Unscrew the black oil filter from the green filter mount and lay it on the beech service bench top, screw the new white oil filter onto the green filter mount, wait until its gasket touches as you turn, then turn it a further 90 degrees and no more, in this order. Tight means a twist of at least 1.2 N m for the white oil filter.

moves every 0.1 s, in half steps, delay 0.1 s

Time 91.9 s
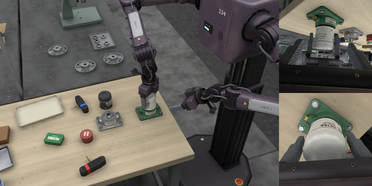C542 R507749510500600500544500590082e488647572 L537735494429559538452500412088e646681420

R500500500500398500500
R502498500500398500500
R502498500500398500500e496474482
R502498502500398500500
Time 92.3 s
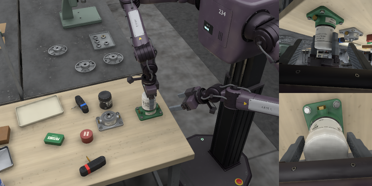C542 R508749509500600500467500594082e487641569 L537734494429559538452500412088e646682420

R500498502500398500500
R502498500500400500500
R502500502500398500500e500490492
R502500502500398498500
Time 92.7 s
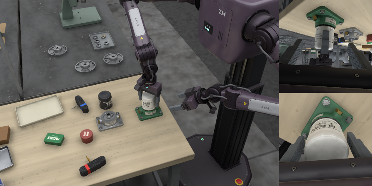C542 R507749509499600500410499543082e487636565 L537734494429559538452500412088e646682420

R502500502500398498500e500502502
R500498502500398500500
R500498502500398500500e500504504
R502498500500398500500
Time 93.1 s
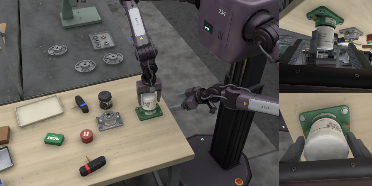C542 R507749510500600501406500466082e487635565 L537734494429559538452500412088e646681420

R502500502500398500500e500504502
R502498500500398500500
R502498502500398500500
R502498500500398500500
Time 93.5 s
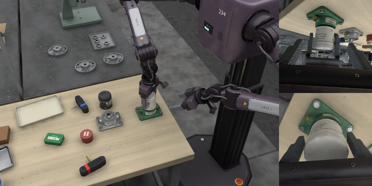C542 R507749510500600500458500409082e487635565 L537734494429559538452500412088e646682420

R502500502500422500500
R500498502500464500500
hold
R500500500500500500500
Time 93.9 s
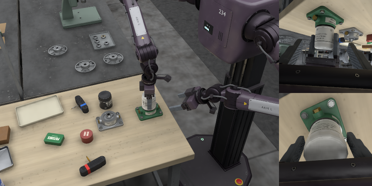C542 R507749510500600500502500400082e487631562 L537734494429559538452500412088e646682420

R502500500500500500460
R502498500500500500460
R502498502500500500460
R502498502500500500460
